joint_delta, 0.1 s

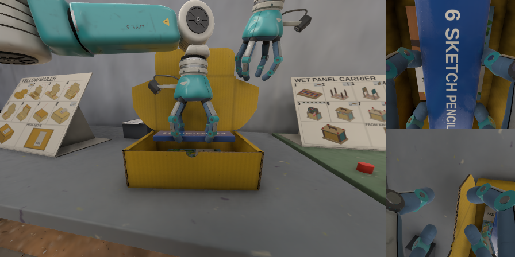R joints 102 51 -63 91 88 -98 -71, 543 -163 235, 33 -1 -94, -64 73 -23, 50, tips 0 -32 123, 31 0 123, 0 32 123, -32 0 123. L joints 95 23 -67 81 -89 96 120, 466 -3 89, 0 -1 -100, 73 68 -1, 77, tips 0 47 123, 43 0 123, 0 -44 123, -45 0 123. Torso joints 321. Base. Head 0 12. Camera 172 0 164, 98 0 -21, 0 -100 0

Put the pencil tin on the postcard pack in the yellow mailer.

R500501500501500500500499t500500500i500500500m500499500r500500500 L481488481495480481499485t500492499i486501498m496517497r518501497 B500500500
